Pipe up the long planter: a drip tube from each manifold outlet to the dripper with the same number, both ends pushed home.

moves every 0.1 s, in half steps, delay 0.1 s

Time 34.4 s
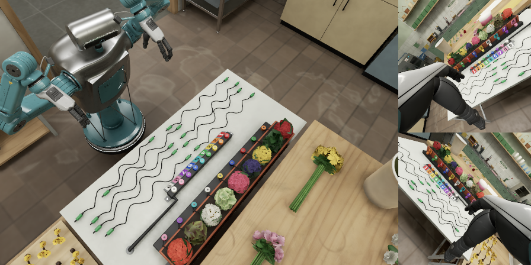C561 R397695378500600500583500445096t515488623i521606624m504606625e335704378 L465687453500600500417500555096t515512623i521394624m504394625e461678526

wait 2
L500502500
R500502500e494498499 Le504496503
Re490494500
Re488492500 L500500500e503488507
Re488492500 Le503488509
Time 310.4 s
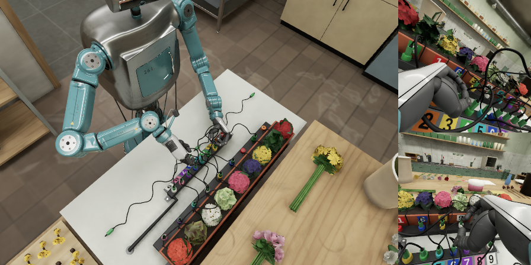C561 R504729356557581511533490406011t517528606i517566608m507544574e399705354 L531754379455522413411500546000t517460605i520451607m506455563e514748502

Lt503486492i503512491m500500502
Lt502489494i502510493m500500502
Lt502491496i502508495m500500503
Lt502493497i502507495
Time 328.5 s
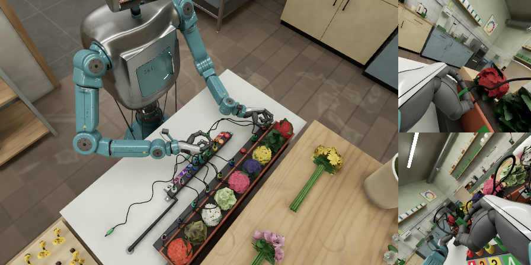C561 R522733382573497568568496427002t518534606i518557608m506545563e399730370 L596753407560523423421499439001t518465606i520443608m507455563e519744493

L498516500
L498514500
L497512504
L495512509
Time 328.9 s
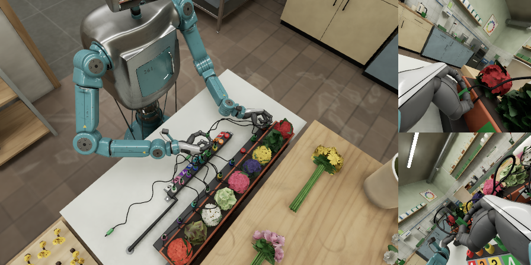C561 R522733382573497568568496427002t518534606i518557608m506545563e399730370 L596756407560523423421499439001t518465606i520443608m507455563e518744493

L492512513
L492516513
L492520513
L492522511
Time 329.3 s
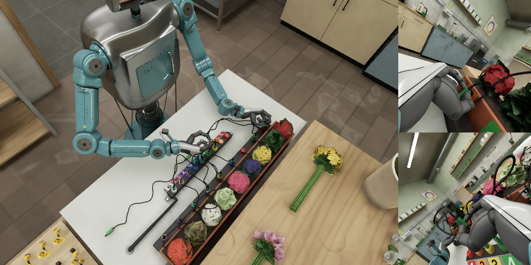C561 R522733382573497568568496427002t518534606i518557608m506545563e399730370 L595757409560522423421500439001t520465606i520443608m507455563e517745495

hold
L495514505
hold
hold
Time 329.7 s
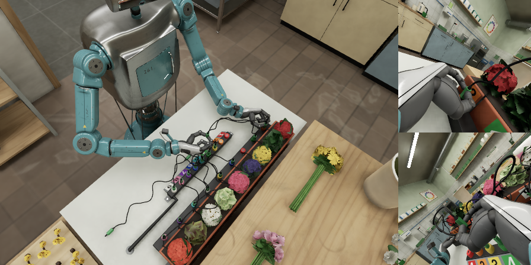C561 R522733382573497568568496427002t518534606i518557608m506545563e399730370 L594758410560522423421499439002t521466607i520442608m507455563e517745496

L498510502502500500500t500488494i501512492
L500506500500500500500t500496498i500504498
Lt500501500i500499500
L498502500t500502500
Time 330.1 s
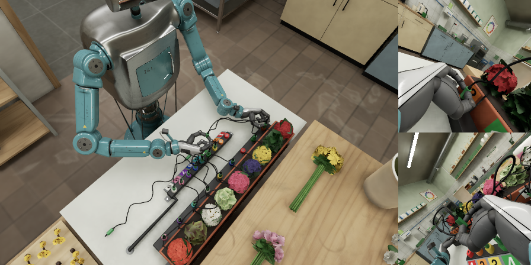C561 R522733382573497568568496427002t518534606i518557608m506545563e399730370 L594758410560522423421500439002t522466607i519442608m507455563e517745496

L500494498t500502500i501498500
L503480496502500500500t500503500i501497500
L503474496t500504500i500496500
L503478496t499502500i499496500m500500501
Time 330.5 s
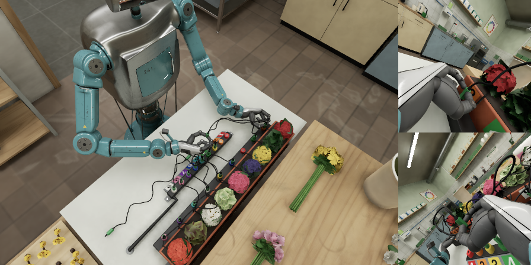C561 R522733382573497568568496427002t518534606i518557608m506545563e399730370 L594757409560522423421500439005t522468607i520440608m507455563e517745496

L503486496t497501500m500501506
Li498499500m500502507
Lt497500500m500501507
Lm499500506
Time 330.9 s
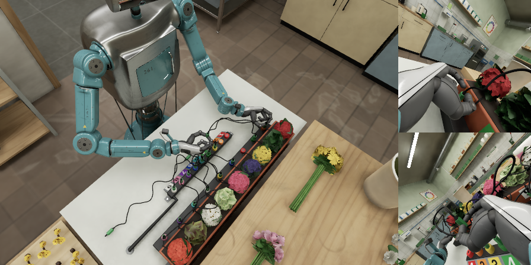C561 R522733382573497568568496427002t518534606i518557608m506545563e399730370 L595754409560523423421500439008t520470606i519436608m507457568e517745495

hold
hold
hold
L500502500m500500501
hold
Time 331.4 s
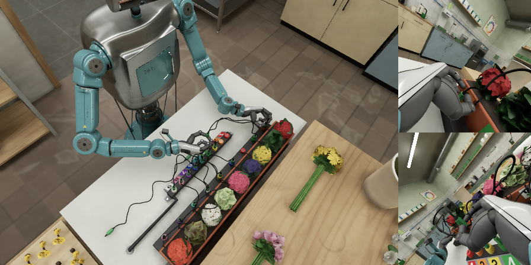C561 R522733382573497568568496427002t518534606i518557608m506545563e399730370 L595754409560523423421500439008t518470606i518436608m506457573e517745495

hold
hold
Lt499495500i500505500
hold
L502500500t500496500i500506500
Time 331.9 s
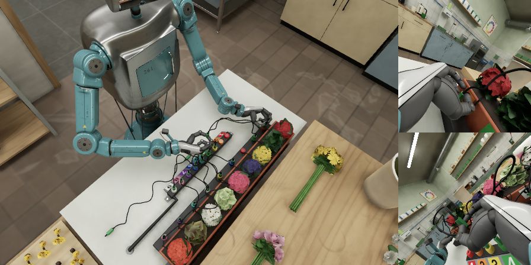C561 R522733382573497568568496427002t518534606i518557608m506545563e399730370 L595754409560523423421500439005t517468607i518439608m506457574e517745495

Lt501498500i501506500
Li501506500
Lt500498500i501506499
L498506500t500498500
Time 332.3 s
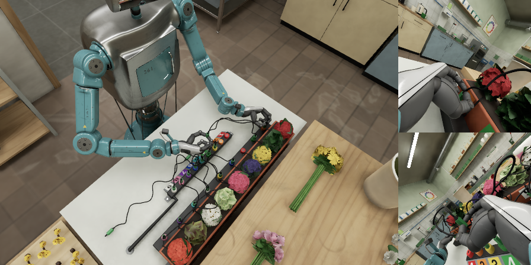C561 R522733382573497568568496427002t518534606i518557608m506545563e399730370 L595754409560523423421500439000t518465607i519445609m506457574e518745495

L498512502t500498498i501504497
L498520502t501489493i502512492m500500498
L497526504t502480487i504519486m500500497
L497532504t502476483i505523482
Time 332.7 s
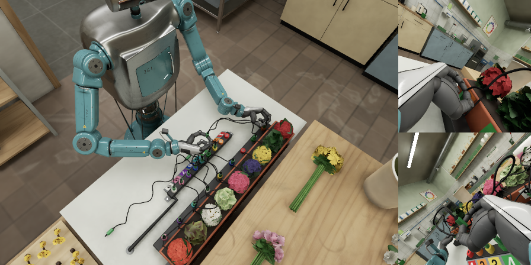C561 R522733382573497568568496427002t518534606i518557608m506545563e399730370 L595754409560522423421500439000t519464605i520447607m506457573e517745495

L497538504m500500497
L497540504t502478485m500500497
L497536504t502477485m500500497
Lm500500497
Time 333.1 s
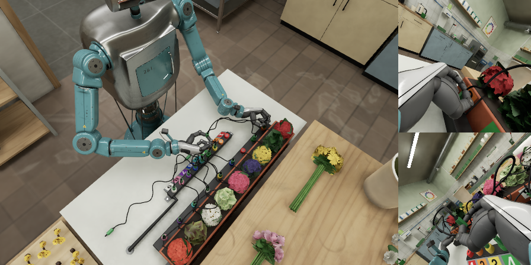C561 R521733382573497568568496427002t518534606i518557608m506545563e399730370 L595756409560521423421501439000t520462605i519448607m506457569e517745495

hold
Lt502477484i506523481m500500497
hold
L497534506m500500497
L497522504
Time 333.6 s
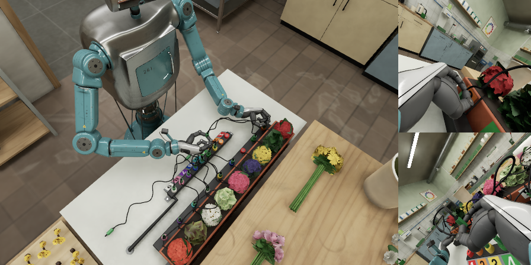C561 R521733382573497568568496427002t518534606i518557608m506545563e399730370 L595756409560521423421501439000t520462605i519448607m506457565e517745495

L498510502
L498500500i506523481m500499499e505500507
L498494500e507498505
L500492500e502498502
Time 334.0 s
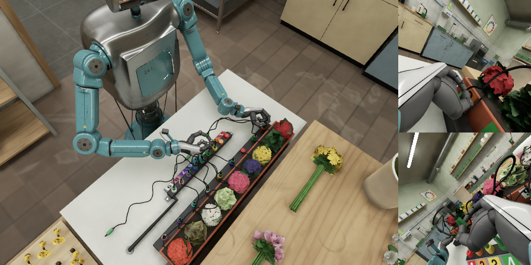C561 R522733382573497568568496427002t518534606i518557608m506545563e399731370 L595756409560523423421500439000t519462605i519448608m506456563e518745495

hold
hold
hold
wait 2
L500492500
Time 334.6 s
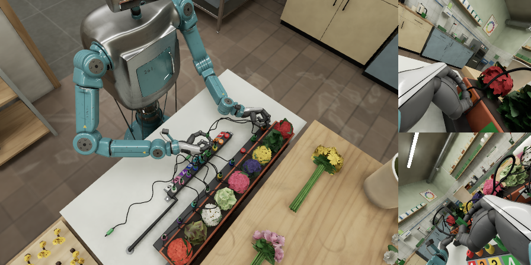C561 R522733381573497568568496427002t518534606i518557608m506545563e399730370 L595755409560523423421500439000t518462605i519448608m506456563e518745496

L500490502
hold
Lt505476483i506523481m500499500
L500500500t505478485i505519484
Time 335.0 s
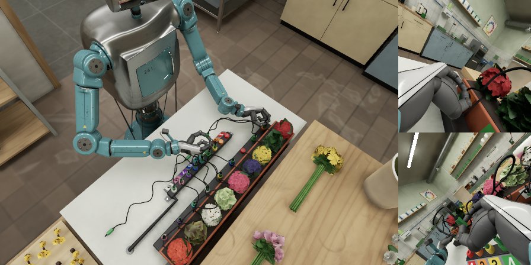C561 R522733382573497568568496427002t518534606i518557608m506545563e399730370 L595754409560522423421500439000t517461605i520452606m506456563e518745496

Lt504481488i504517487m500499499
Lt503484491i503514490m500499498
Lt502488494i502511493
R502498510 L500496500t502490495i502508494m501500500
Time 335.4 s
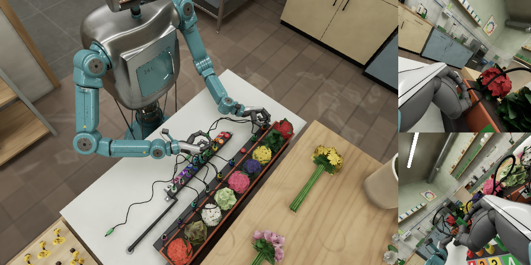C561 R522733382573497568568496427002t518534606i518557608m506545563e399730370 L595754409560523423421500439000t517461606i520452607m506454562e518745496

R505494523502500500500 L500492502t502499499i500497499m500501505
R508490540 L500492502t501508501i498486500m500502507
R510488554502500498500 Lt502511501i498483500m499502511
R510486556 L497484504t501512501i498485500m500501508
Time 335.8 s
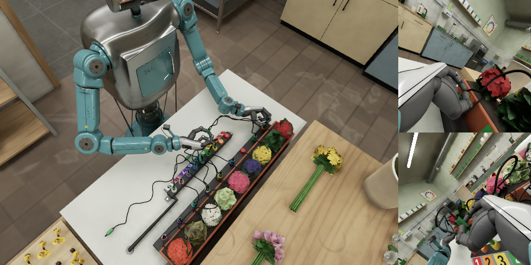C561 R523732388573496568568496427002t518534606i518557608m506545563e400732372 L595752409560522423421500439000t517464606i519443607m506456567e518745496

R509490546 L493474509t500507500i499493500
R506494527 L487450516t500502500i500499501m500500502
L480428523
R499500504 L473422532504506501500i500501500m500500501e508504538
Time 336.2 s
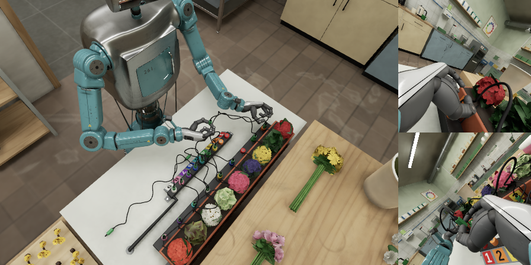C561 R525730396573496568568497427002t518534606i518557608m506545563e402737378 L593744412560523423421500439013t518473607i517433608m506457573e517745498

L463430543510516502500e515502559
L455446546516524502500e517500571
L449462543518528503500e519494574
L444472532520530503500
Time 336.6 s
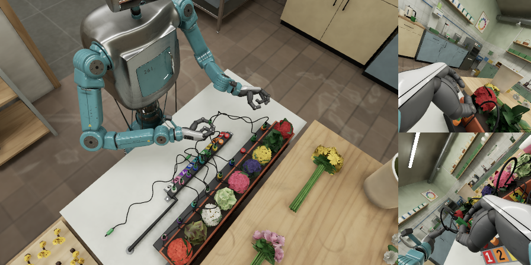C561 R525730396573496568568497427002t518534606i518557608m506545563e402737378 L584731420549530418414503449012t518473607i517434607m506457574e520746509

L444474524522532503500
L441474515522532503500
L436474506520532503500e532478529
L432474496519532505500
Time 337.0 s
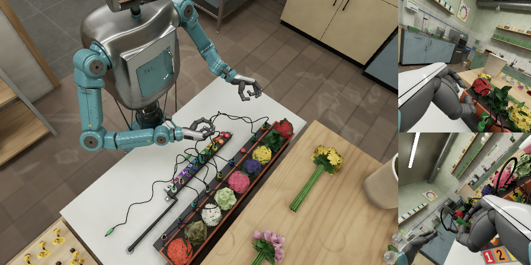C561 R525730396573496568568497427002t518534606i518557608m506545563e402737378 L571726425529544415405507471012t518473607i517434607m506457574e525743521

L429474485521532505500
L425472474522530503500
L421470463522530503500e529484442
L420470455521532505500e528482425
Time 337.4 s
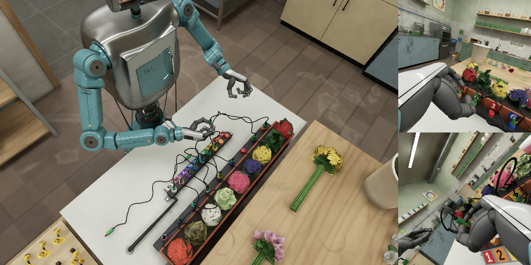C561 R525730396573496568568496427002t518534606i518557608m506545563e402737378 L554721421509558419400507495012t518473607i517434607m506457574e531740519

L419472451519532505500e519480414
L417474449519530505500e512480407
L419478447520530503500
L431494447518524503500
